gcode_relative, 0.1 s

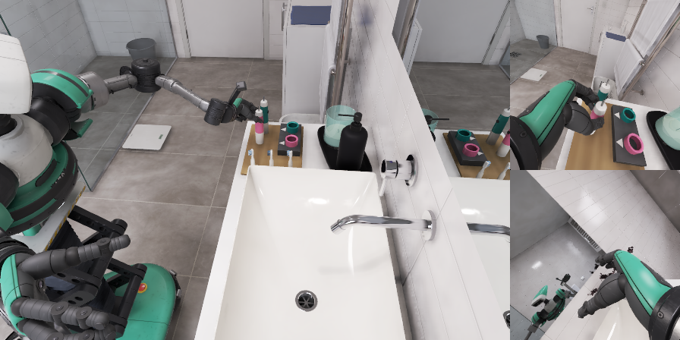R 503 -379 453, 96 26 1, 25 -94 22, 96, tips 15 -12 123, 21 106 124, 4 106 125, -13 107 122, -28 104 102. L 576 432 111, 69 28 -67, 37 -93 0, 20, tips 15 -27 124, 24 -61 126, 6 -62 125, -10 -40 63, -21 -39 57. Base. Camera 690 -557 791, -10 72 -68, 99 10 -4

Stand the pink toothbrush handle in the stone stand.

T2 G91 G1 X3.3 Y0.3 Z7.7 A0.0 B0.1 C-2.5 S5.1
T2 M100 (little) 0.5 1.0 -0.5
